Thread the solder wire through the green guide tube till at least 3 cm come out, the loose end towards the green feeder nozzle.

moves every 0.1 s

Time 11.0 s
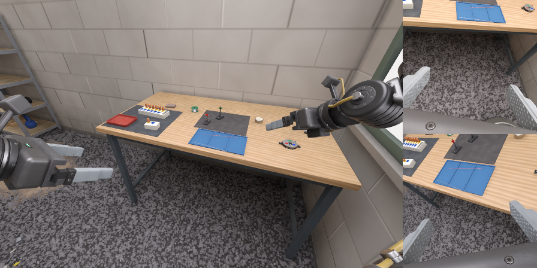C533 R565565361472564572596512526110e637509282 L441563320541564565584502446110e358531251

hold
B504500504
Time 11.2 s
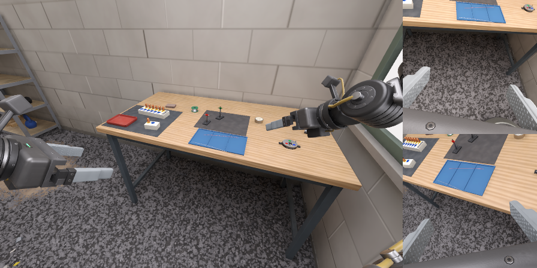C533 R565564361472564572596512526110e637509282 L441563320541564565584502446110e358531251

B513500514
B527501528
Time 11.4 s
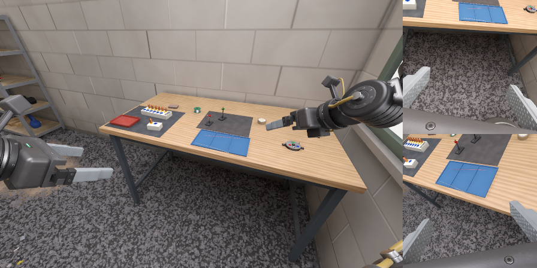C533 R564564361472563572596512526110e637509281 L440563320540564566584503446110e358531252

R497502504 L497502503 B540501542
R495502505 B552502553
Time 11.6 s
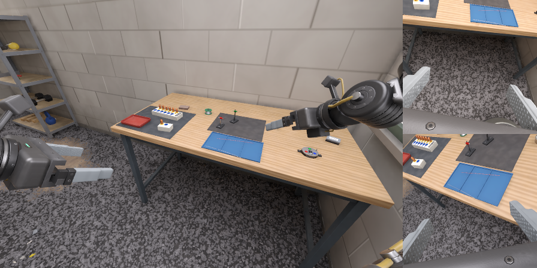C533 R564565361472564572596512526110e638509278 L440563320540564566584503446110e359531251

B559503560
L498500500 B564504567
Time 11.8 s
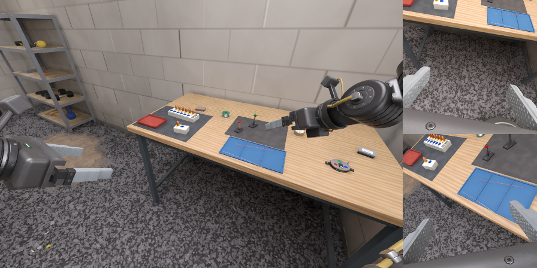C533 R564565361472564572596512526110e639509275 L440563320540564565584502446110e360531251

B566504567
B564504564
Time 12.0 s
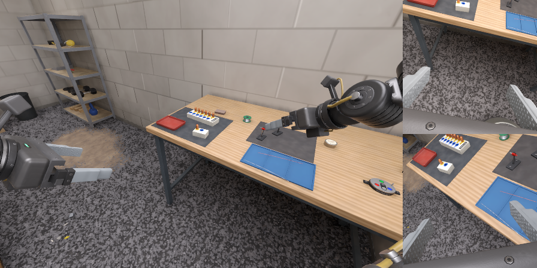C533 R564565361472564572596512526110e639509276 L440563319541564565584502446110e360531250

B559503559
B551503553
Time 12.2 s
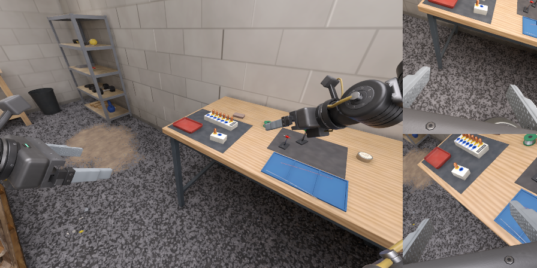C533 R564565361472564572596512526110e639508276 L440563319541564565584502446110e359531250

B540502541
B527501527
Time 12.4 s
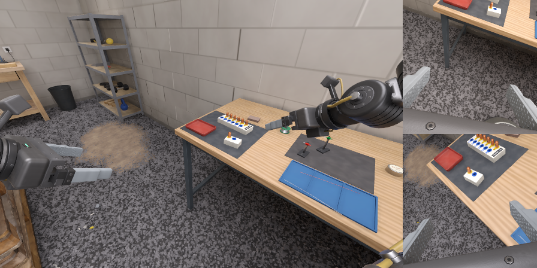C533 R564565361472564571596512526110e637508281 L440564319541564565584502446110e358531249

B514501512
R504498496 L504498497
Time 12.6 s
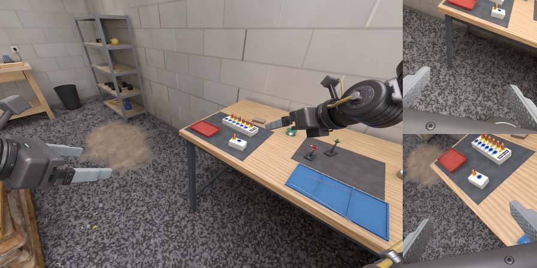C533 R564565361473564572596512526110e637508281 L440564319541564565584502446110e358531249

L504498498
hold
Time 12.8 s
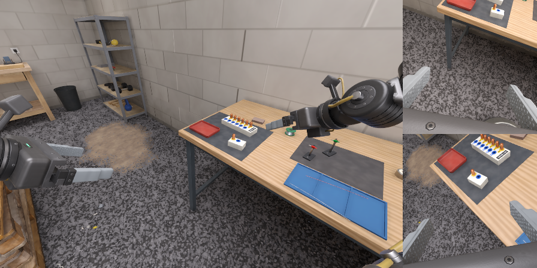C533 R564564361472564572596512526110e636509282 L441563320541564565584502446110e357531251

hold
hold
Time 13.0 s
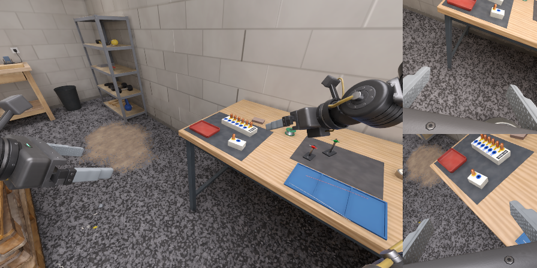C533 R565564361472564572596512526110e637509282 L441563320541564565584502446110e358531251

hold
R501500499
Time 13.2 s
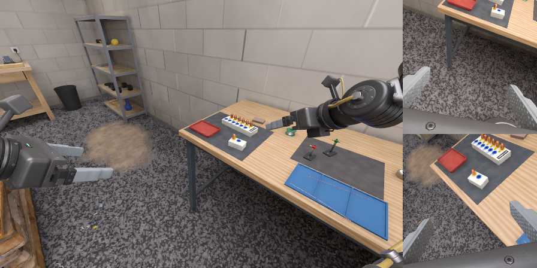C533 R565564361472564572596512526110e637509282 L441563320541564565584502446110e358531250

hold
hold
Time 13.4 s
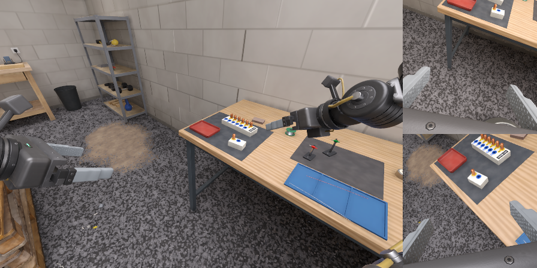C533 R565565361472564572596512526110e637509282 L441563320541564565584502446110e358531251

hold
R505504499499499499495 B500500500
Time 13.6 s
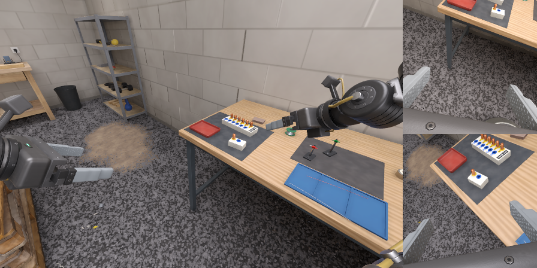C533 R565565361472564572596512526110e637509282 L441563320541564565584502446110e358531251

R514508497498498497481
R527516496497496495500
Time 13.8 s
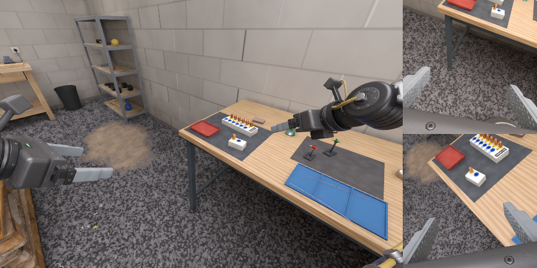C533 R568567360473566570595510528091e639512281 L441563320541564565584502446110e358531251

R537523494496494493481e524540484
R542528492496492494500e523539473
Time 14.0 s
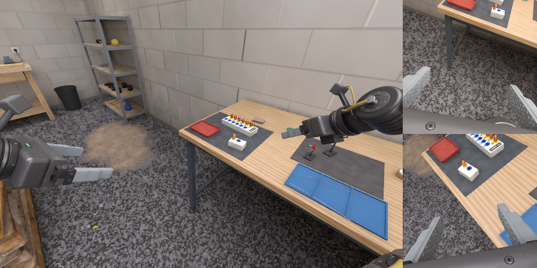C533 R576572359472569567594506532074e644520278 L441563320541564565584502446110e358531251

R543529489497491495482e518529462
R542530485498491496500
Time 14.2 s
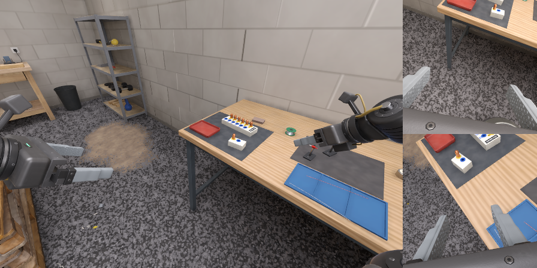C533 R584578357470571564592504539059e648526271 L441563320541564565584502446110e358531250

R542533482499491497483
R541536481500491499500
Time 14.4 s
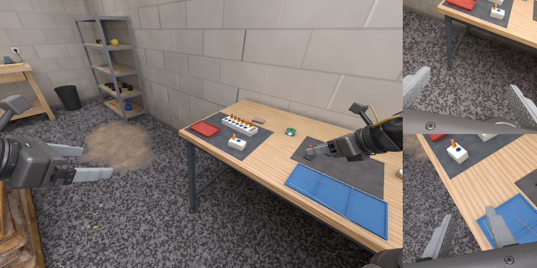C533 R593584354467571562590503544043e650530262 L441563320541564565584502446110e358531251

R539538479502490501482
R534541476505490502500
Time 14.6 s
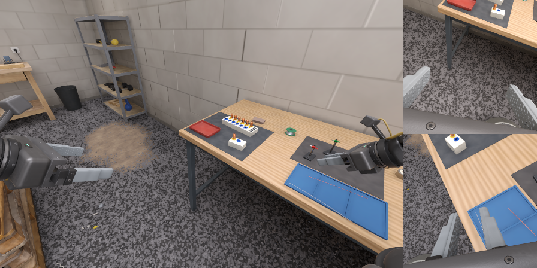C533 R600592349462570561586503551027e651534252 L441563320541564565584502446110e358531251

R529542474507490503481
R522544474508490503500
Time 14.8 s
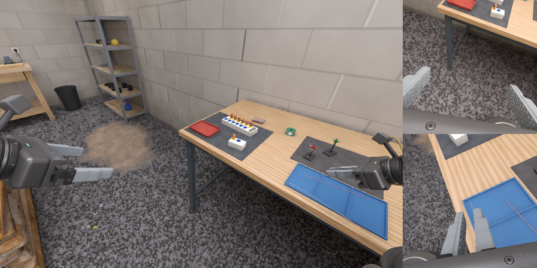C533 R605600344456565561582502557010e651538244 L441563320541564565584502446110e358531251

R515546476509491504500
R505546487507493503500
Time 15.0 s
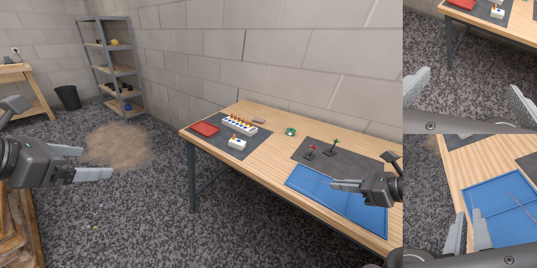C533 R608609340450560563579501562010e651544238 L441563320541564565584502446110e358531251

R497543500
R492533509501499500500e506520516
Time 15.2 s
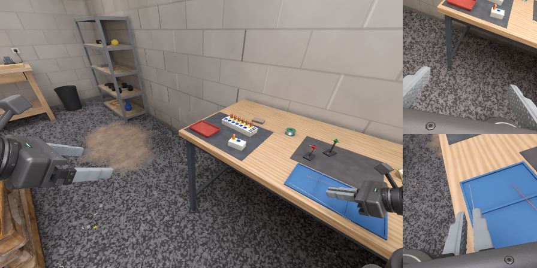C533 R607616340449559563578500563010e652549239 L441563320541564565584502446110e358531251

R492523510
R495511506
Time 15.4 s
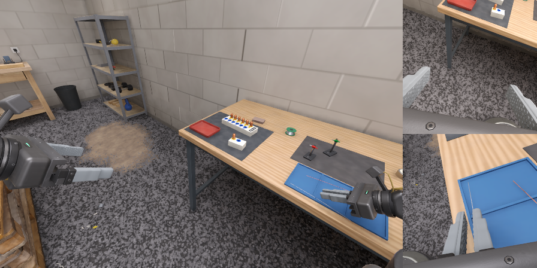C533 R605621343449558563577500563010e653552242 L441563320541564565584502446110e358531250

hold
R499500499
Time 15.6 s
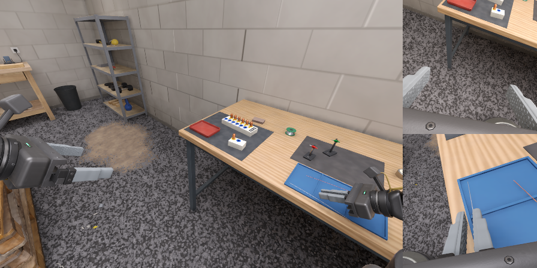C533 R605622343449558563578500563010e653553243 L441563320541564565584502446110e358531251

hold
hold
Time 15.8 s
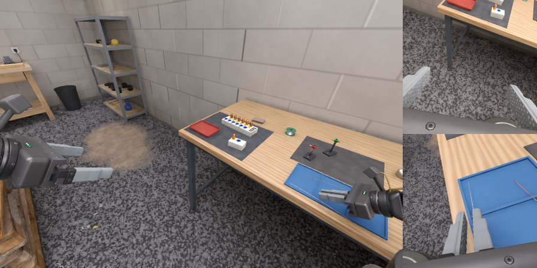C533 R605622343449559563578500563010e653553243 L441563320541564565584502446110e358531251

R500501501499500500500
R500502502498500501500
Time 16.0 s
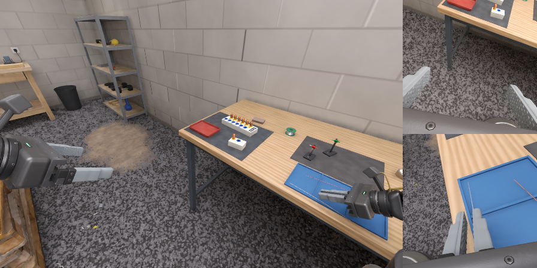C533 R605622343449559562578501563010e653553243 L441563320541564565584502446110e358531251

R500504503498500503500
R500505503498499503500
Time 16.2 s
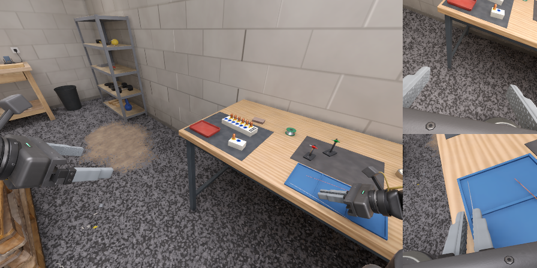C533 R605622343448559562578503563010e653553245 L441563320541564565584502446110e358531251

R501505503498499503500
R500505503497499503500
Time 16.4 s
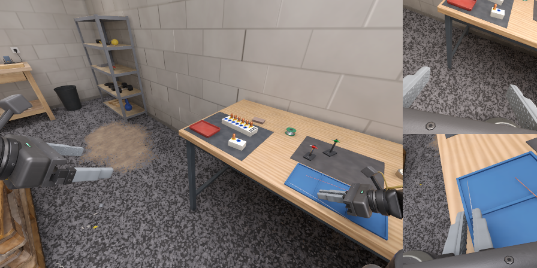C533 R605623344446559560577505564010e653553246 L441563320541564565584502446110e358531251

R500505503497500503500
R500505503497500503500
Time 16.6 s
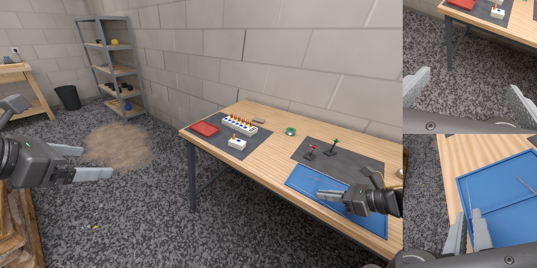C533 R605624345445559559577508564010e654554248 L441563320541564565584502446110e358531251

R500505502498500503500
R499505502
